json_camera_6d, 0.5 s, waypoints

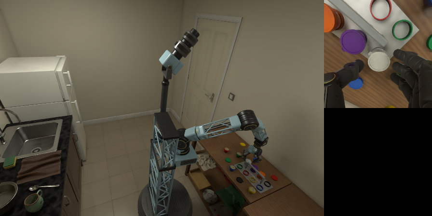R 858 501 1539, -7 84 53, -86 -32 40, 62, tips 0 -43 176, 30 41 178, 0 42 178, -30 41 178. Base. Camera 1261, 7 -85 -53
{"arm": {"position": [0.858, 0.501, 1.539], "rotation": [-0.505, 0.432, -0.747, -0.860, -0.323, 0.395], "gripper": 0.062, "thumb": [0.000, -0.043, 0.176], "index": [0.030, 0.041, 0.178], "middle": [0.000, 0.042, 0.178], "ring": [-0.030, 0.041, 0.178]}, "base": [0.000, 0.000, 0.000]}

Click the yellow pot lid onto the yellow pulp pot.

{"arm": {"position": [0.884, 0.428, 1.585], "rotation": [-0.709, 0.332, -0.622, -0.702, -0.418, 0.576], "gripper": 0.061, "thumb": [0.000, -0.043, 0.176], "index": [0.030, 0.042, 0.178], "middle": [0.000, 0.041, 0.178], "ring": [-0.030, 0.041, 0.178]}, "base": [0.000, 0.000, 0.000]}
